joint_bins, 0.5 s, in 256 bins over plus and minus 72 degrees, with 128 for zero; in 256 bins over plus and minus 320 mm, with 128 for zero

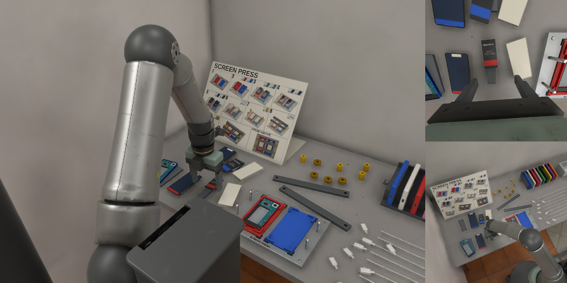R joints 63 37 -3 108 0 35 19, 243 -450 55, -3 0 -100, -100 -9 3, 82. Torso joints 526. Camera -318 177 757, 54 -64 -55, -79 -62 -5

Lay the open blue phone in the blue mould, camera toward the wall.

106 141 129 102 130 142 144 190 128
